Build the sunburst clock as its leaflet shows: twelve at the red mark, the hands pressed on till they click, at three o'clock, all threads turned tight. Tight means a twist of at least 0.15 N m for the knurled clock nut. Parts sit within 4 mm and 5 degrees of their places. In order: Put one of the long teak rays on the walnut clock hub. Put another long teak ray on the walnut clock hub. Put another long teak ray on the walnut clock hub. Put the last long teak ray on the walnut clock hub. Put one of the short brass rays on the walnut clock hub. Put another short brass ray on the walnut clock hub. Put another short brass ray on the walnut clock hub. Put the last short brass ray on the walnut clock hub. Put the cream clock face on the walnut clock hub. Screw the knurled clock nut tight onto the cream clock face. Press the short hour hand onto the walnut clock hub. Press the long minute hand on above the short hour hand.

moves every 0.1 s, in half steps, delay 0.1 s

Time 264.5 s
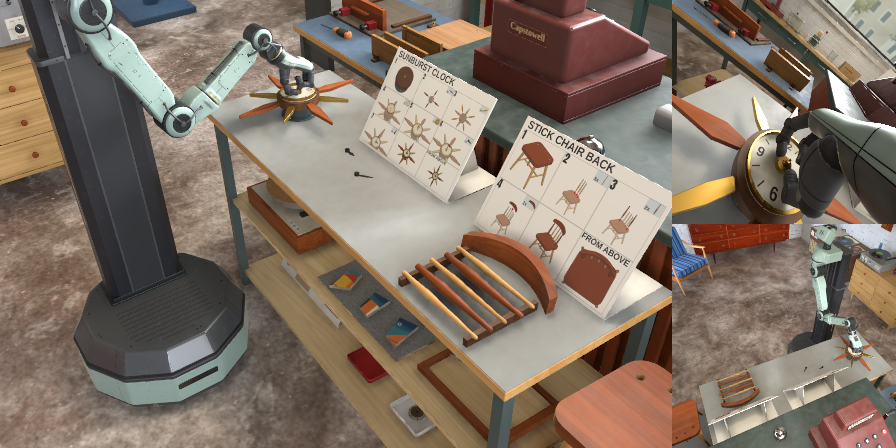C537 R459763776502600501586498551002t509540629i534570631m508553584r486550575e373745710

Rt513507496i494493495
Rt514508496i494492495
Rt514509496i496491495
Rt512509495
Rt508508496i500493496
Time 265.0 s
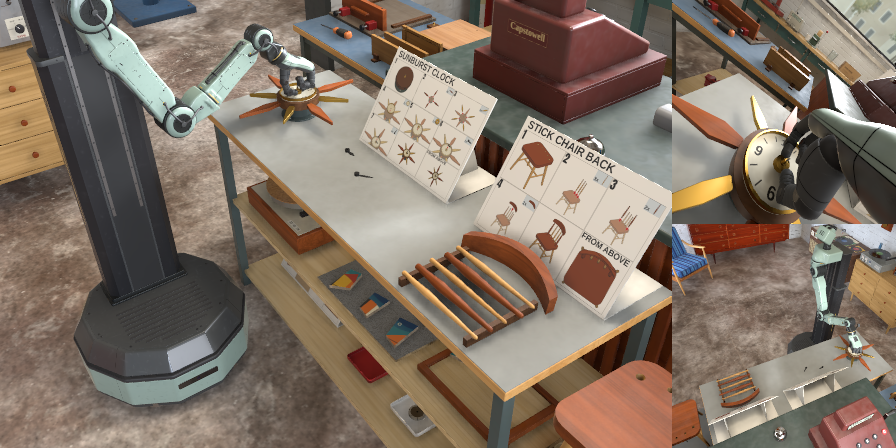C537 R460763775502600501586498551006t516538629i525572630m508553584r486550575e373745710

Rt507502498i500500499
Rt506497499i499506500
Rt506496500
hold
R500500504i500502500
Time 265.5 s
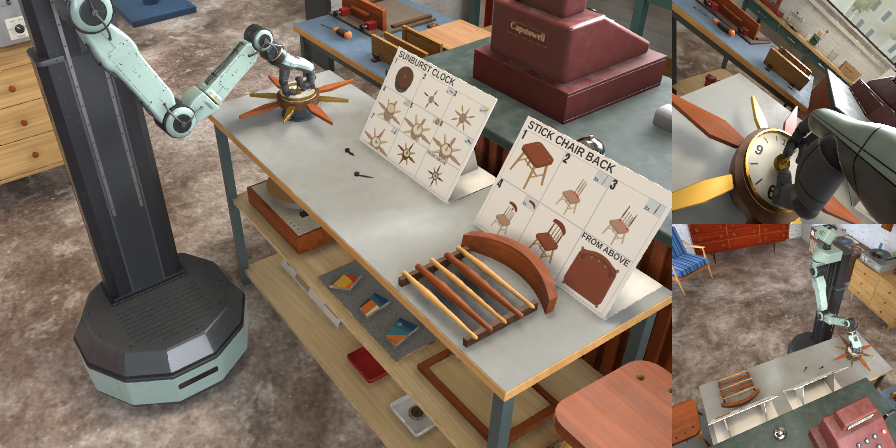C537 R459764776502600501586498551012t521534628i524577630m508553584r486550575e373745710

hold
hold
Rm500500501r500500501
Rt500499500i499502501m500499505r500499504
Rr500499505
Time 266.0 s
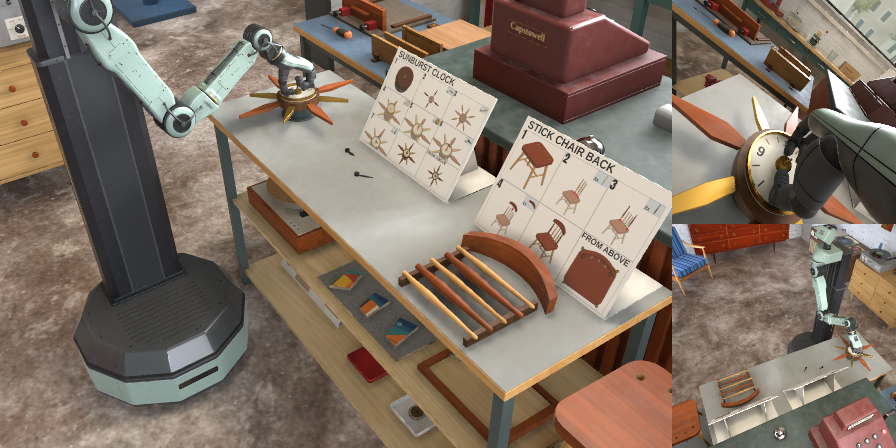C537 R459764776502600501586498551014t522533629i524578630m508553585r486550575e373745710

Rr500499504
R500502498
R500506498502500498500t500502500i500497500
Rt500505500i500494500
hold
